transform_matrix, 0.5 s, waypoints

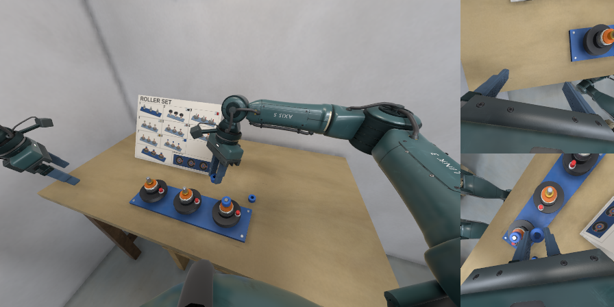R 442 -20 150, -14 31 -94, 92 39 -1, 26. L 537 438 147, 23 -25 -94, -74 -68 0, 110. Base. Camera 115 -13 489, 78 -12 -61, -16 -99 0
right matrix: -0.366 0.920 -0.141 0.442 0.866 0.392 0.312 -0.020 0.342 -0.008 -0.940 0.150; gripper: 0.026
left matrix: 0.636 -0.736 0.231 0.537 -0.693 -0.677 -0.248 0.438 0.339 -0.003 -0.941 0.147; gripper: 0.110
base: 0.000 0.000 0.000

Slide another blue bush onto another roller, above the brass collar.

right matrix: -0.366 0.921 -0.137 0.447 0.865 0.390 0.316 0.071 0.344 -0.003 -0.939 0.140; gripper: 0.001
left matrix: 0.636 -0.736 0.231 0.537 -0.693 -0.677 -0.249 0.438 0.339 -0.002 -0.941 0.147
